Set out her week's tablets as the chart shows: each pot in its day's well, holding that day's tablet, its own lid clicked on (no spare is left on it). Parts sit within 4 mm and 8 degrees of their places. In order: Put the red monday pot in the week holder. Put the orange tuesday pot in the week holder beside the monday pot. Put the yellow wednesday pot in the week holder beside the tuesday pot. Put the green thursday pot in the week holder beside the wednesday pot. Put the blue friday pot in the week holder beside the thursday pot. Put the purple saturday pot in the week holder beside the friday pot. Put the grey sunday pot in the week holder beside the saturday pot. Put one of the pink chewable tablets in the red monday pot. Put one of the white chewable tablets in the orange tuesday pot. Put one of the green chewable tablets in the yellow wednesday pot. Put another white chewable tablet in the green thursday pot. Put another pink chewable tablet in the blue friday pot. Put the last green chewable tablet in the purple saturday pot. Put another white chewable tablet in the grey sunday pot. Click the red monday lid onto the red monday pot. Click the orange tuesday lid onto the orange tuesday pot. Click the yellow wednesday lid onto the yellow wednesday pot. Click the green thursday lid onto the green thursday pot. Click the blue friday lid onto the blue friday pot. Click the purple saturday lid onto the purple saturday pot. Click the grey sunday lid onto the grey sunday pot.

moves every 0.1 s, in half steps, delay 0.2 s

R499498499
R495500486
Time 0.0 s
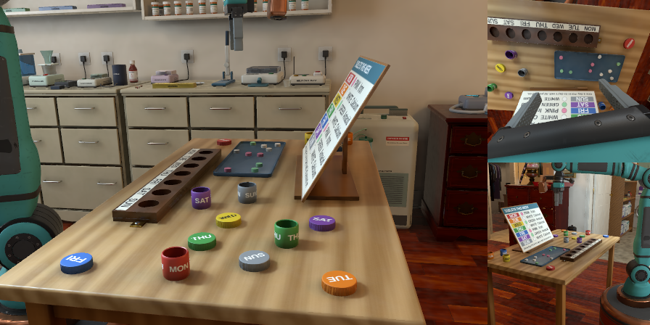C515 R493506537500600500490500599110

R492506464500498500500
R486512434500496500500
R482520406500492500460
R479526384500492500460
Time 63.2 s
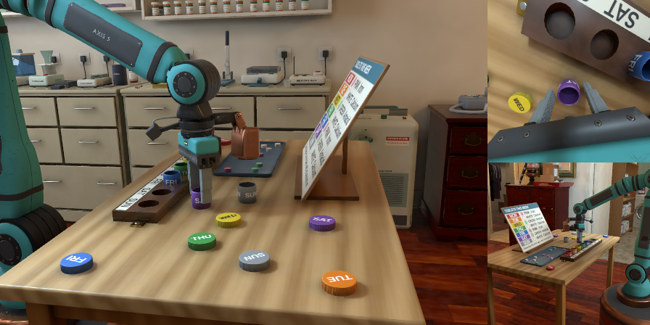C515 R473577469500600500456500590039

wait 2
R499476501
R497452500
R496420501
R487400504
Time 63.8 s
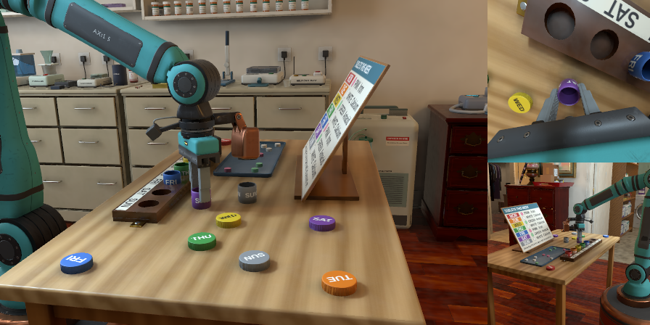C515 R473576469500600500456500590038

R464404514
R434420525
R403452539
R389482544
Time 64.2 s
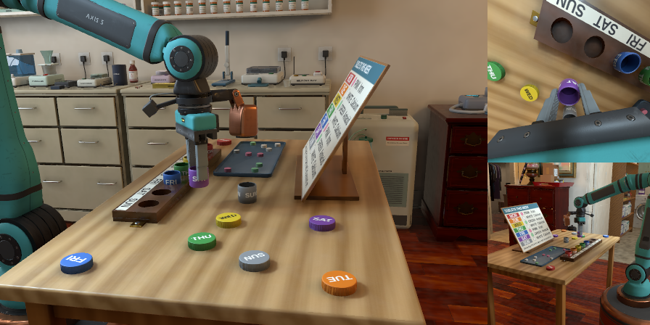C515 R471562470500600500456500590038

R402520537
R428548527
R458560516
R480554507
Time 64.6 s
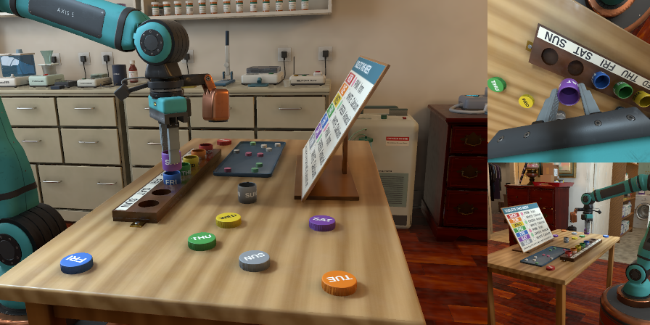C515 R455560476500600500456501590038

hold
R497514500
R497504500
hold
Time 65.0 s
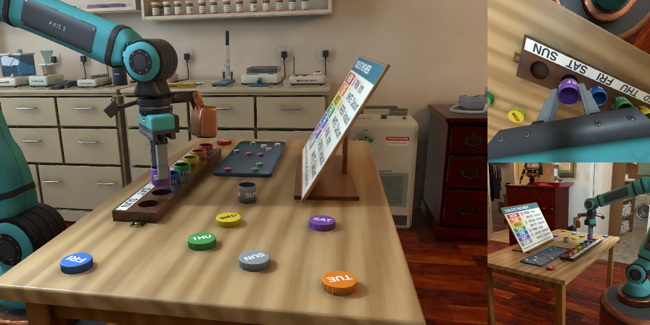C515 R452568477500600500456500590038

hold
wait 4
R499508501
R499516501
R499524501
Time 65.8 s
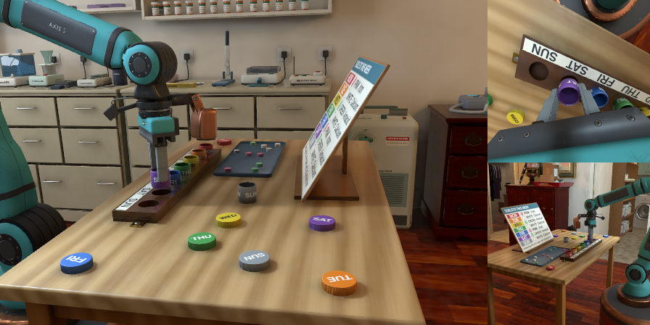C515 R452568477500600500456500590038

R497522500
R497522500
R497520500
R499518501
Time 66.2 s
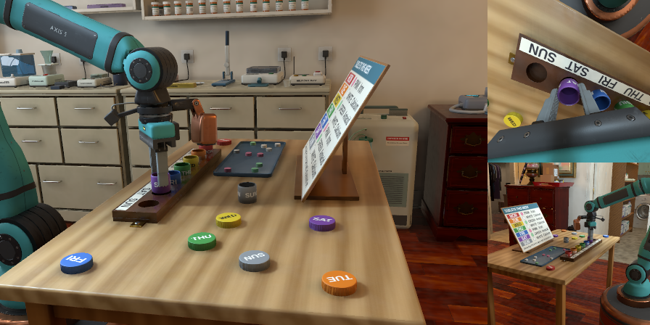C515 R452572477500600500456500590038

R500516500
hold
hold
hold
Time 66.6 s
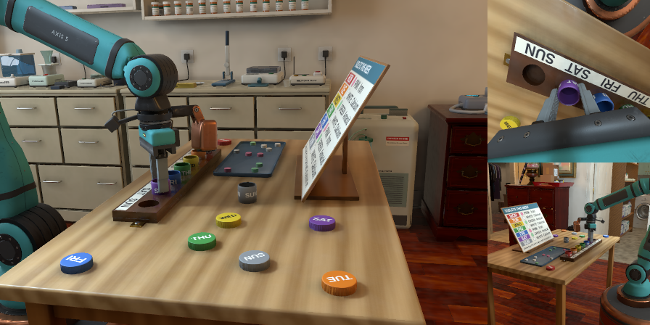C515 R452575477500600500456500590038

hold
R497500500500500500512
hold
hold
hold
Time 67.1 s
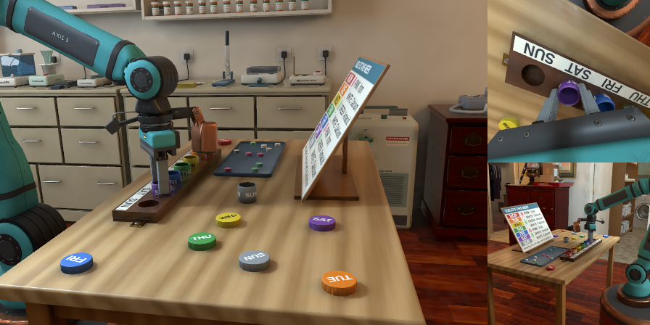C515 R452575477500600500456500590049

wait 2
R500476500
R504454499
R520430498
R540420499500500500506
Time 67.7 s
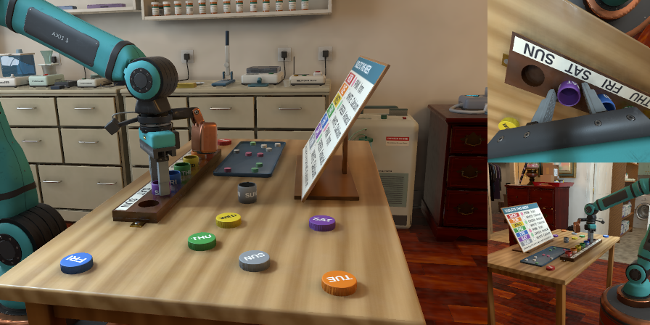C515 R452574477500600500456500590050

R572432497
R601450495
R624474494
R632488494
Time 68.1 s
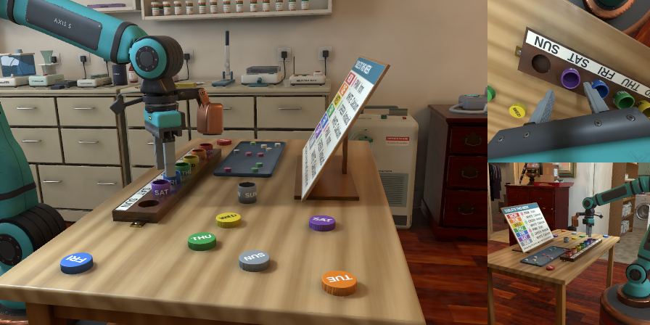C515 R458563477500600500456500590056

R633498493
R632506494
R622514495
R606522496
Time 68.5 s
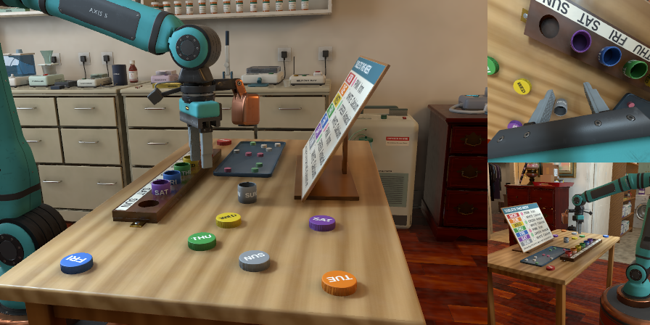C515 R479561476499600500456500590056

R575526497
R547528498
R521524500
R508516500
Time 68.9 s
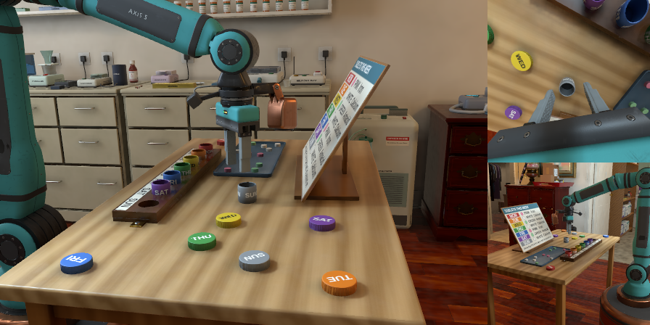C515 R495565475499600500456500590056

hold
hold
hold
R497528500
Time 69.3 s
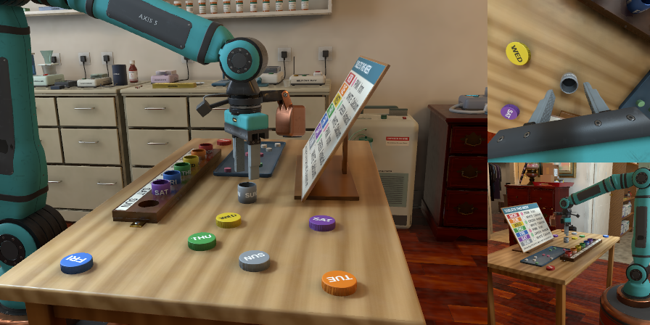C515 R497568475499600500456500590056

R497554500
R497562500
R499548501
hold
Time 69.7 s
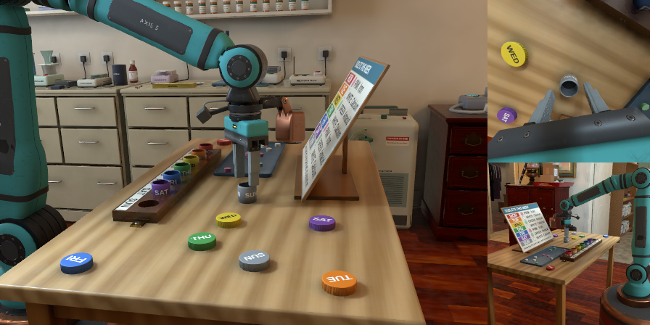C515 R497574475499600500456500590056

hold
hold
hold
R497498500501500499460
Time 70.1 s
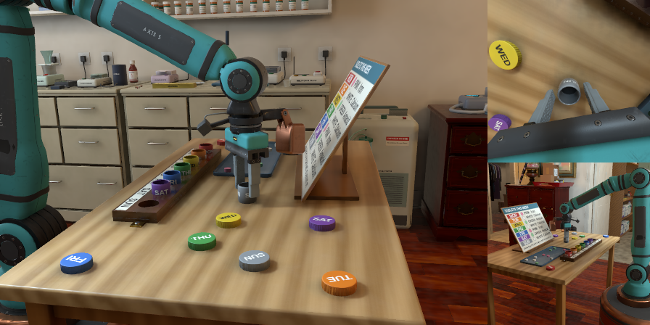C515 R497577475500600500456500590056

R497498500501500499460
R497498500500500500460
hold
hold
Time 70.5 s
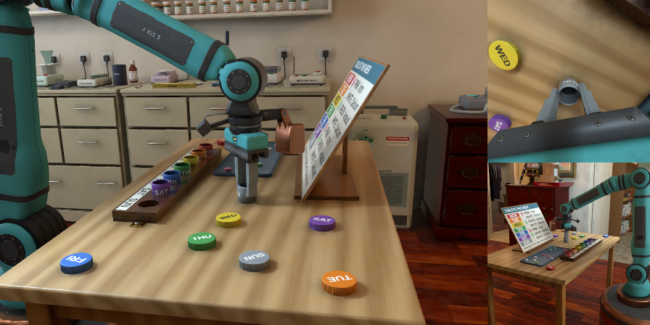C515 R497577475500600500456500590038

hold
R499476501
R497450500
R492416500
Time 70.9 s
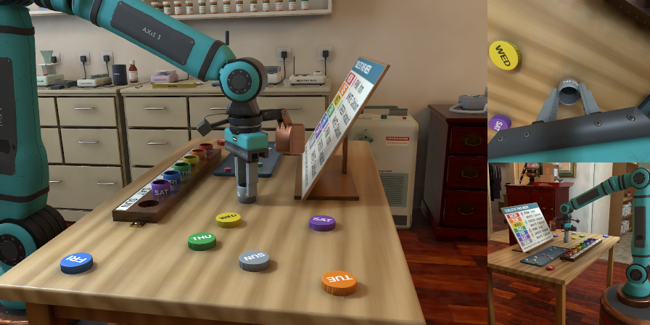C515 R497577475500600500456500590038

R480394496
R450398486
R416414476
R386444466
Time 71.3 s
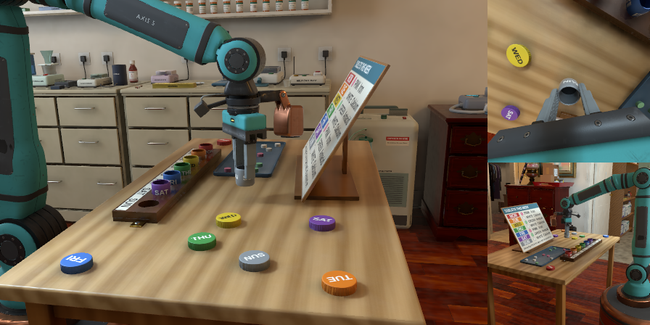C515 R495563474500600500456500590038

R368466460
R361484459
R358496459
R356508460
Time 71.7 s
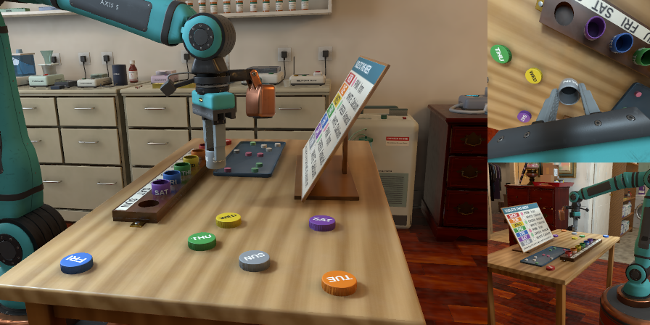C515 R476556469500600500456500590038

R360518461
R381538467
R409556474
R444562483
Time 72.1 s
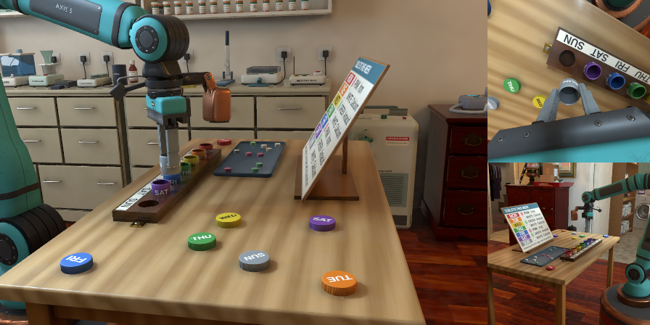C515 R455558462500600500456500590038

R472556490
R489536497
hold
hold
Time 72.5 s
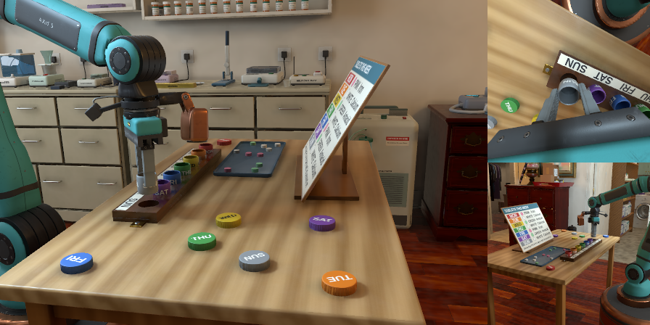C515 R448567460500600500456500590038

hold
R497498500
hold
hold
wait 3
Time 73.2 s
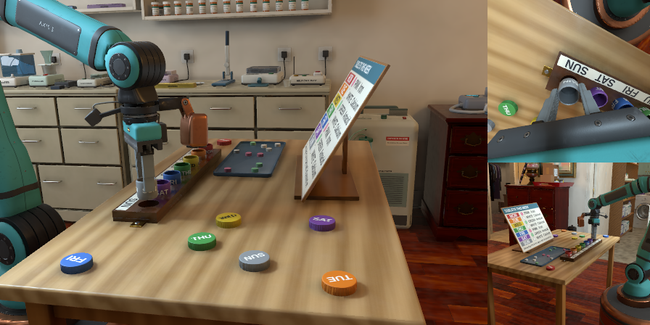C515 R448568460500600500456500590038

R499508501
R499516501
R499524501
R499524499
R497522500
R497520500
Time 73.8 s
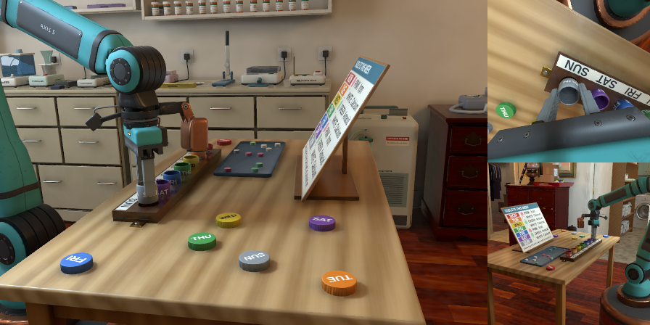C515 R448571460500600500456500590038

R499518501
R500516500
hold
hold
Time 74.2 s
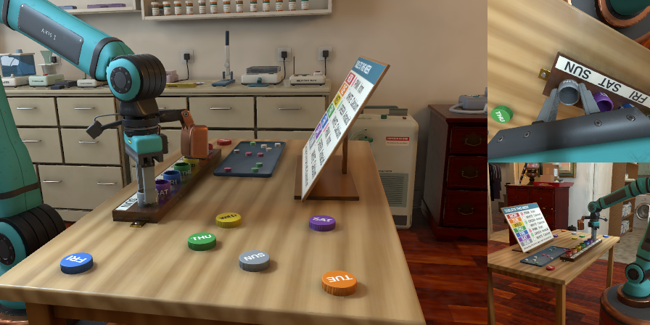C515 R448575460500600500456500590038

hold
hold
R497500500500500500512
hold
hold
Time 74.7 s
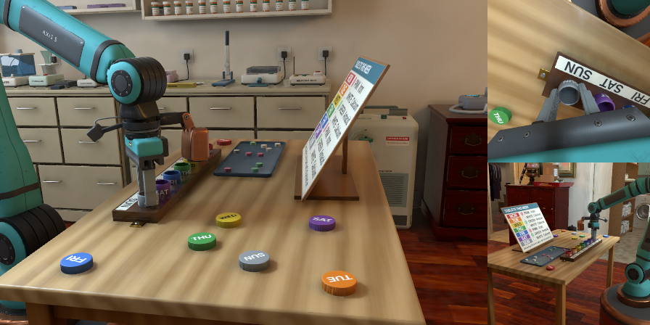C515 R448575460500600500456500590040

hold
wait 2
R500476503
R504452510500502500500
R512426532499504499500
